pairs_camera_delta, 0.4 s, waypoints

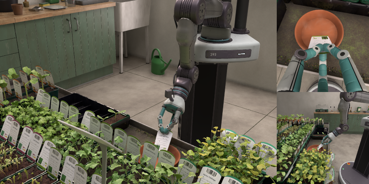R 89 129 1087, -39 85 -35, -57 7 82, 0, tips 0 -5 123, 4 3 123, -9 5 121. Camera 635, -1 -92 -40

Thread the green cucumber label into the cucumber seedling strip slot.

position x=-1 y=-31 z=-13 rotation rx=+0.0 ry=+0.0 rz=-0.1 grip=+42 thumb thumb_x=+0 thumb_y=+30 thumb_z=-26 index index_x=-35 index_y=-20 index_z=-42 middle middle_x=+30 middle_y=-17 middle_z=-32
